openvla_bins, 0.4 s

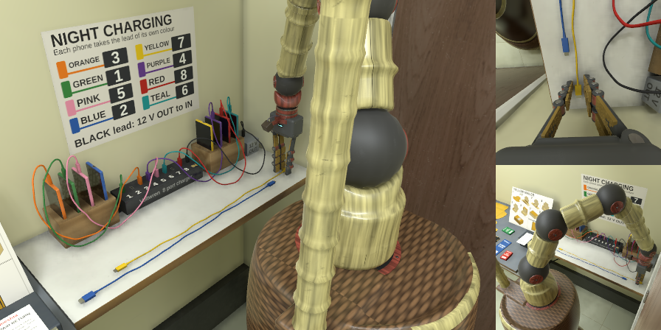R 112 5 1322, 0 86 51, -71 -36 60, 23. Base. Camera 695, 0 -86 -51

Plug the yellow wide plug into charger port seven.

128 128 128 128 128 128 26 128 128 128
